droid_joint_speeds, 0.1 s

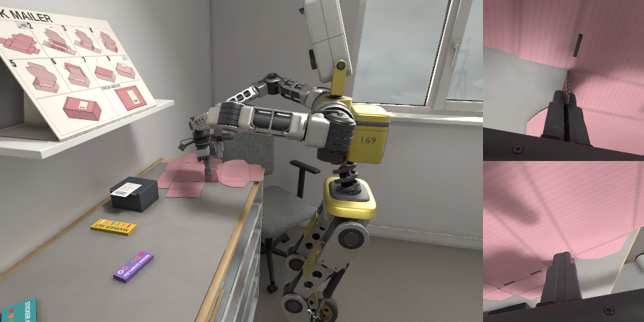R joints 105 35 -125 82 -40 58 111, 488 -128 90, -13 48 -87, -99 -7 12, 0. L joints 96 -1 -117 55 -59 77 61, 499 -9 58, -18 -4 -98, 22 -98 0, 2. Torso joints 431. Base. Camera 136 1031 543, 20 -91 -37, -98 -22 1

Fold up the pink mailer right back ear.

[0.02, 0.16, -0.03, 0.33, -0.05, -0.14, 0.05, 1.00, -0.21, -0.27, 0.04, -0.91, -0.06, 0.37, -1.14, 1.00, 0.000, 0.000, 0.000, 0.00]
